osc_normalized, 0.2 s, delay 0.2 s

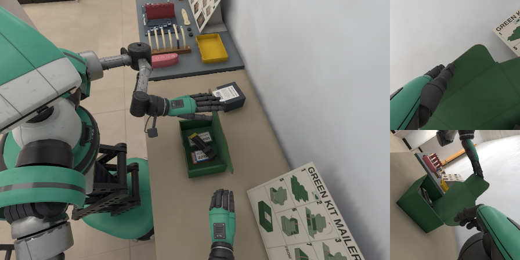R 513 -295 945, 41 43 -80, 0 88 47, 88, tips 15 -4 124, 21 99 126, 4 98 126, -12 99 121, -28 99 105. L 495 3 1035, 49 -1 -87, -87 1 -49, 31, tips 55 -104 75, 27 -146 94, 4 -154 101, -18 -146 96, -40 -123 85. Base. Camera 392 -381 1645, 12 49 -86, 98 -20 2

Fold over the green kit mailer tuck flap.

[0.000, 0.000, 0.000, 0.000, 0.000, 0.000, -0.83, 0.000, 0.000, 0.000, 0.000, 0.000, 0.000, 0.000, 0.000, 0.000, 0.000, 0.000, 0.000, 0.000, 0.000, 0.000, -0.004, -0.001, -0.003, 0.000, 0.000, 0.000, 0.41, 0.000, 0.000, 0.000, -0.005, 0.024, 0.024, 0.000, 0.000, 0.000, 0.000, 0.000, 0.000, 0.000, 0.000, 0.000, 0.000, 0.000, 0.000]
